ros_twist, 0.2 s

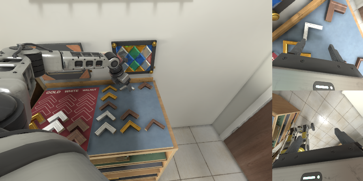R 273 -374 360, 0 0 -100, 0 -100 0, 110. L 504 407 88, 32 -5 -95, -13 -99 1, 78. Base. Head 35 43. Camera 108 48 545, 60 42 -68, 57 -82 0

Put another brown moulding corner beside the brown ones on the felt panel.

right_twist: {linear: {x: 0.000, y: 0.000, z: 0.000}, angular: {x: 0.00, y: 0.00, z: 0.00}}
right_gripper: {position: 0.110}
left_twist: {linear: {x: 0.215, y: -0.107, z: 0.000}, angular: {x: -0.02, y: -0.23, z: -0.04}}
left_gripper: {position: 0.078}
cmd_vel: {linear: {x: 0.000, y: 0.000}, angular: {z: 0.00}}
head: {pan: 0.00, tilt: 0.00}
